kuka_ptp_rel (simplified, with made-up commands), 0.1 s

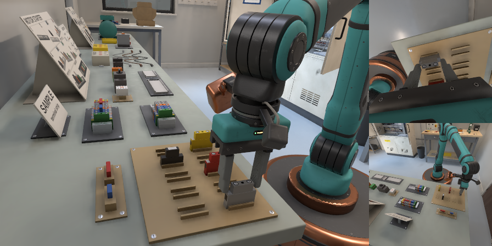R joints -19 11 98 0 71 118, 719 223 44, 0 -1 -100, 99 -16 0, 50. Camera 973 490 312, -42 -80 -42, -90 44 5

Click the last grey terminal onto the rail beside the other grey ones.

PTP_REL {A1 0.09, A2 0.00, A3 0.03, A4 0.22, A5 -0.11, A6 -0.16}
